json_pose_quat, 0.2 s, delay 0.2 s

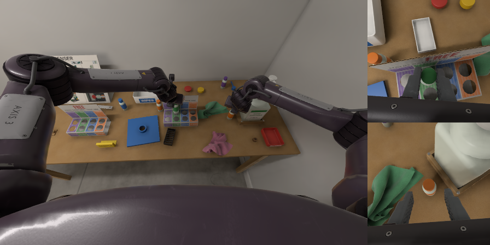R 590 -284 143, 48 -25 -84, -47 -88 0, 50. L 624 47 154, 51 -11 -85, -22 -98 -1, 23. Base. Head 0 57. Camera 126 -1 721, 54 0 -84, 0 -100 0
{"right": {"position": [0.590, -0.284, 0.143], "rotation": [0.067, 0.932, -0.230, 0.273], "gripper": 0.050}, "left": {"position": [0.624, 0.047, 0.154], "rotation": [0.028, 0.956, -0.107, 0.271], "gripper": 0.023}, "base": [0.000, 0.000, 0.000], "head": [0.001, 1.001]}

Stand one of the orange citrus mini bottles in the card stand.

{"right": {"position": [0.613, -0.296, 0.100], "rotation": [0.067, 0.932, -0.231, 0.271]}, "left": {"position": [0.624, 0.045, 0.138], "gripper": 0.020}}
